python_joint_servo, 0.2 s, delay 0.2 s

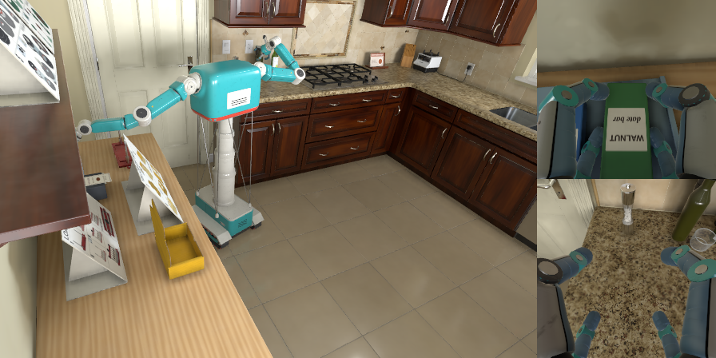R joints -41 68 84 131 -91 81 -24, 275 -560 357, 79 -14 -60, -54 -62 -57, 89, tips 0 -51 123, 52 0 123, 0 52 123, -52 0 123. L joints -5 63 42 37 -140 36 -38, 181 994 42, 27 73 -63, 82 16 54, 62, tips 0 34 122, 32 0 122, 0 -41 123, -42 0 123. Torso joints 478. Base. Camera -1666 1384 1029, 55 -63 -55, -71 -70 9
right.servo_j([-0.722, 1.188, 1.467, 2.279, -1.596, 1.419, -0.416])
right.gripper.move(0.089)
right.move_thumb(0.000, -0.051, 0.123)
right.move_index(0.052, 0.000, 0.123)
right.move_middle(0.000, 0.052, 0.123)
right.move_ring(-0.052, 0.000, 0.123)
left.servo_j([-0.090, 1.096, 0.735, 0.648, -2.439, 0.632, -0.660])
left.gripper.move(0.062)
left.move_thumb(0.000, 0.034, 0.122)
left.move_index(0.032, 0.000, 0.122)
left.move_middle(0.000, -0.041, 0.123)
left.move_ring(-0.042, 0.000, 0.123)
torso.move(0.478)
base.move(0.000, 0.000, 0.000)

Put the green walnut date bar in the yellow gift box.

right.servo_j([-0.722, 1.186, 1.467, 2.277, -1.595, 1.419, -0.418])
right.move_thumb(0.000, -0.052, 0.123)
left.servo_j([-0.128, 1.106, 0.746, 0.711, -2.447, 0.679, -0.616])
left.gripper.move(0.050)
left.move_thumb(0.000, 0.037, 0.123)
left.move_index(0.037, 0.000, 0.123)
left.move_middle(0.000, -0.032, 0.122)
left.move_ring(-0.032, 0.000, 0.123)
